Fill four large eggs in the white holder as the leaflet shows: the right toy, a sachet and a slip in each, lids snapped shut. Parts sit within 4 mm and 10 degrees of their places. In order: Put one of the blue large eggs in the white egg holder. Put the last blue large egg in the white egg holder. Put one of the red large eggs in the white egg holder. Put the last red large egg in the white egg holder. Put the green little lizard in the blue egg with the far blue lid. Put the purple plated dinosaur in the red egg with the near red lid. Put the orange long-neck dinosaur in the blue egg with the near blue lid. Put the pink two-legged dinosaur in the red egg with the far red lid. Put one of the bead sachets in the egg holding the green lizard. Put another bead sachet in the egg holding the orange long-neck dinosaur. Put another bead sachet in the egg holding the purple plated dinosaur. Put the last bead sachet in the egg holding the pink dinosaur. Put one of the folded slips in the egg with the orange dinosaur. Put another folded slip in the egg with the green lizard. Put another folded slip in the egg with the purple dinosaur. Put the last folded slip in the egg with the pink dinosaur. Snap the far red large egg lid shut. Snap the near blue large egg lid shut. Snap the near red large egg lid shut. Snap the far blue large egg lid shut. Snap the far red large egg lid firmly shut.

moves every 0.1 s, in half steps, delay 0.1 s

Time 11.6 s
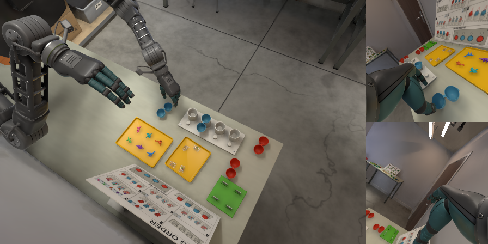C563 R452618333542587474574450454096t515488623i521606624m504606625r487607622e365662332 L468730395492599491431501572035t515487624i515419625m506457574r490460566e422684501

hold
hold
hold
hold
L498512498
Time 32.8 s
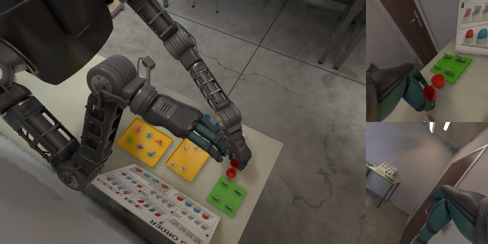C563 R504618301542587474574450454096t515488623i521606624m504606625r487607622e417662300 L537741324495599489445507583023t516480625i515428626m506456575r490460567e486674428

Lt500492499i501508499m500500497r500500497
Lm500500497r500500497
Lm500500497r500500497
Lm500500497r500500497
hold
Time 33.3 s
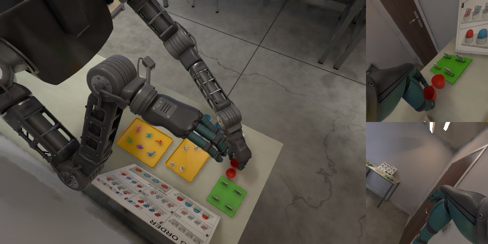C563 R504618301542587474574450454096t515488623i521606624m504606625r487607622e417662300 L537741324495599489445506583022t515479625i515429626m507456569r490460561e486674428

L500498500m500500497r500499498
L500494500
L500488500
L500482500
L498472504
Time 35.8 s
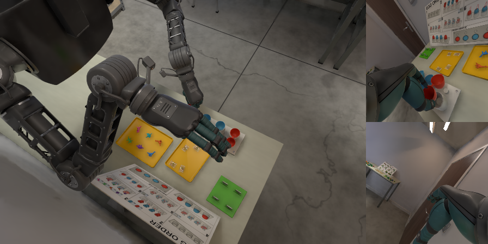C563 R504618301542587474574450454096t515488623i521606624m504606625r487607622e417662300 L495722382500600499453501588022t516479625i514429625m507456566r490458558e473672495

L500528500500502502500
L498534500
L500532500
L500530500
L500526500
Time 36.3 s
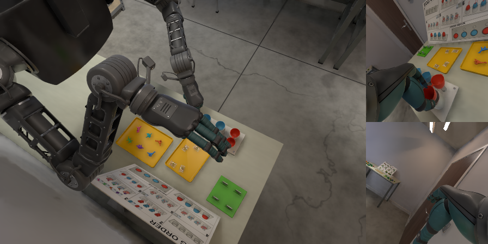C563 R504618301542587474574450454096t515488623i521606624m504606625r487607622e417662300 L495729382499600499454500589022t516479625i514429625m507456566r490458558e472673495

L500518500
L500510500t500495499i501505499
L500504500t500498500i500502500
Lt500501500i500499500
Lt500503500i500497500
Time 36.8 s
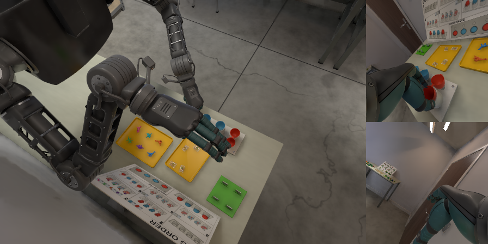C563 R504618301542587474574450454096t515488623i521606624m504606625r487607622e417662300 L495733382499600499454500589023t516480625i514428626m507456566r490458558e471674494

Lt500505500i500495500
Lt500505500i500494500m500500504r500501504
Lt500503500m500500506r500501505
Li501498500m500500506r500501506
Lm500500504r500501504
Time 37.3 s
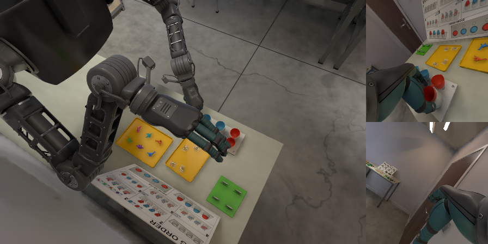C563 R504618301542587474574450454096t515488623i521606624m504606625r487607622e417662300 L495733382499600499454500589031t515485625i514422625m507456570r490459562e471674494

Lm500500503r500501503
hold
Lt500499500
hold
L500498500
L500490500
L500480500
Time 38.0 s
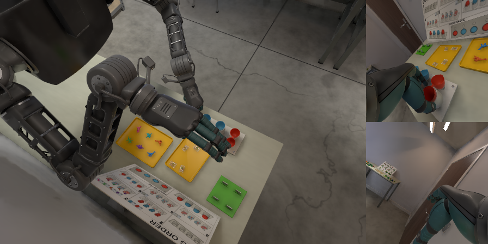C563 R504618301542587474574450454096t515488623i521606624m504606625r487607622e417662300 L495733382499600499454500589031t515485625i515422626m507456574r490460566e471674494

L500470500
L500466500
L500464500500502500500
L500466500
L500478500
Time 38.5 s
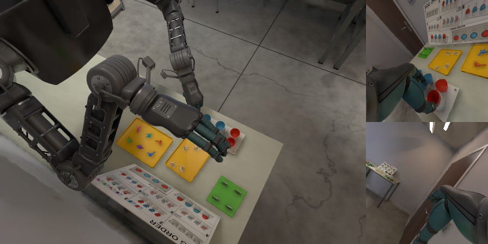C563 R504618301542587474574450454096t515488623i521606624m504606625r487607622e417662300 L495725382499600499454500589031t515485625i515422626m507456574r490460566e473673495

hold
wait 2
Lt500501500i500499500
Lt499507501i499492501
Lt499516501i499482501
Lt500523499i500477499
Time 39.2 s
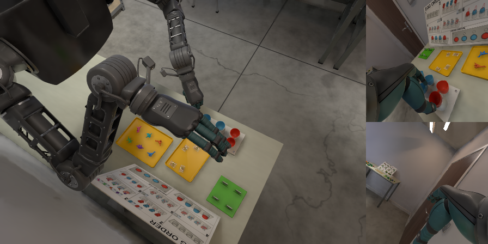C563 R504618301542587474574450454096t515488623i521606624m504606625r487607622e417662300 L495722382499600499454500589038t515489625i515416626m507456574r490460566e474672495

Lt500520497i501482497
hold
hold
hold
hold
hold
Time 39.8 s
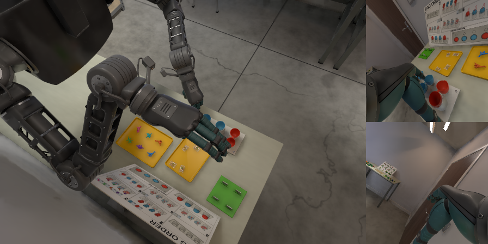C563 R504618301542587474574450454096t515488623i521606624m504606625r487607622e417662300 L495722382499600499454500589072t515512623i515394624m507456574r490460566e474672495

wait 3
L484504493500506500500t501485502i500516502
L465508484500514500500t501483499i500517500
L440514472500528500500t500485497i500515496
L424520465500540502500t500490490i500512484
L416522463500548502500t501489484i501511484
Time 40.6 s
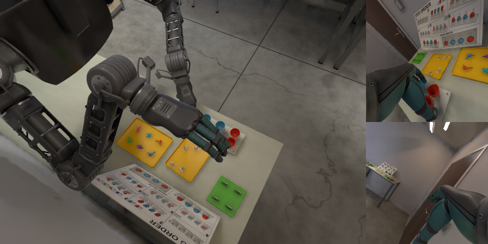C563 R504618301542587474574450454096t515488623i521606624m504606625r487607622e417662300 L485725378499600499468500595045t515494622i515413622m507456574r490460566e473674493

L416520463498554502500t501489486i501510488
L418522465498556502500t501487491i502510496
L422520465500556502500t499496499i500502499
L424520465500556502500t500489497i501510496m500500498r500499498
L424518463500556504500t500498500i500503500m500500501r500500501
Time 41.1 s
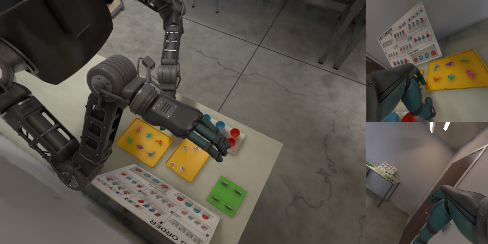C563 R504618301542587474574450454096t515488623i521606624m504606625r487607622e417662300 L463730368498600500517501598023t516479607i517428607m507456574r490460566e477677483

L422518465502554504500m500500501r500500501
L422518465502554502500t501501501
L418520463500556502500t501493498i502508498m500500498r500500498
L416522461500554502500t500499500i500499500m499500500r499500500
L416520461500548502500r500500501
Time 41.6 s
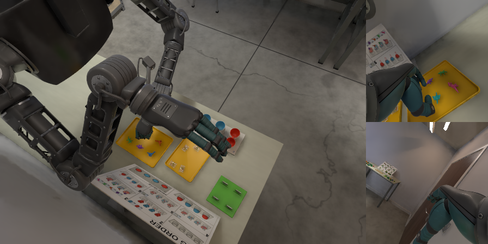C563 R504618301542587474574450454096t515488623i521606624m504606625r487607622e417662300 L442735359497600502564501577012t517473606i518435606m507456573r490460565e481681465

L422518465500540502500i499495501m500500501r500500501
L440514474502530500500
L461510481502518500500
L481504491500508500500
hold
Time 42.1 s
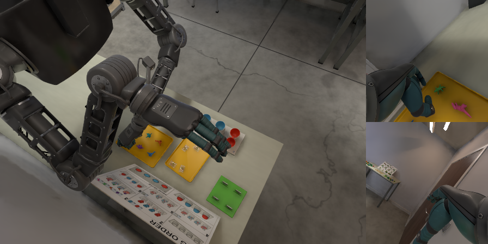C563 R504618301542587474574450454096t515488623i521606624m504606625r487607622e417662300 L427739351497600504582500557017t517475606i517431607m506456574r490460566e478684446

hold
hold
L494506508
L485512515t500497499i500502499m500500498r500500499
L483518519t501500500i499500500m499500500r501500500
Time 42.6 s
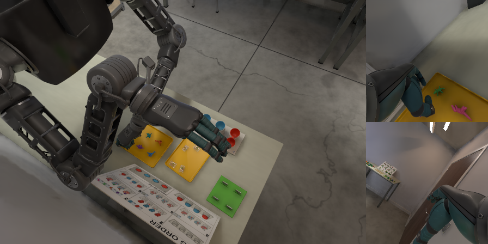C563 R504618301542587474574450454096t515488623i521606624m504606625r487607622e417662300 L426740352497600503583500556017t517475606i517431607m506456574r490460566e477684446

L485522515500502502500t500498500i500502500m500500499r500500499
L489524509m500500498r500500498
L492526505500500500500m501500497r500500497
L494526504t500501500i500500501m500500502r500500501
L496524504m500500503
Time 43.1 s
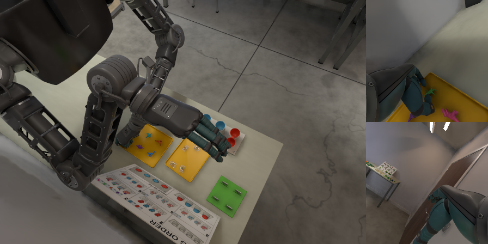C563 R504618301542587474574450454096t515488623i521606624m504606625r487607622e417662300 L422746355497600503583501555014t517473606i517433607m506456571r490460563e475685448

L500518502
L500510500
L500504500
Li500499500
Lt500495500i500505500
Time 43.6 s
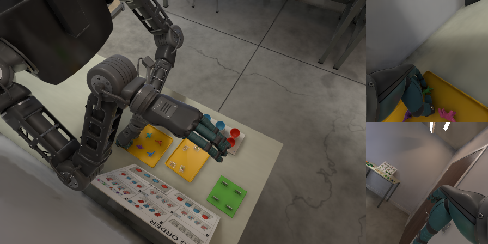C563 R504618301542587474574450454096t515488623i521606624m504606625r487607622e417662300 L421749355497600503583501555015t517474606i517433607m506456574r490460566e474686449

hold
Lt501496500
Lt501498500i501505500
hold
Lt500498500i500504500
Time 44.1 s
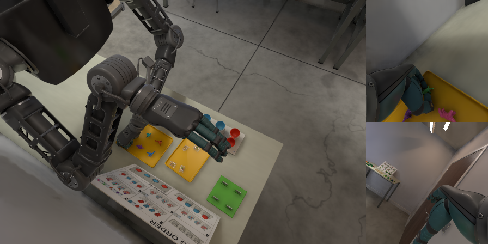C563 R504618301542587474574450454096t515488623i521606624m504606625r487607622e417662300 L421749355497600503583501555007t518469606i518439607m506456574r490460566e474686449

Lt500497500i500504500
Lt500497501i500504501
Lt500496501i500504501
Lt500496500i500504500
L502504500i500499500
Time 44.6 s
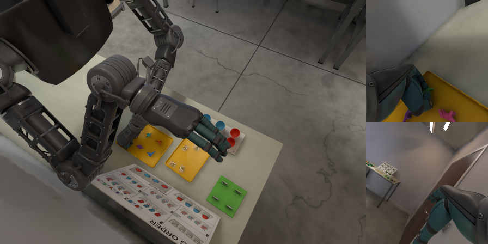C563 R504618301542587474574450454096t515488623i521606624m504606625r487607622e417662300 L421749355497600503583501555001t517466607i518444608m506456574r490460566e474686449

Lt500496500i500499500
hold
Lt500496500
hold
Lt500496500
hold
Lt500496500
Lt500496499
Lt500495499
hold
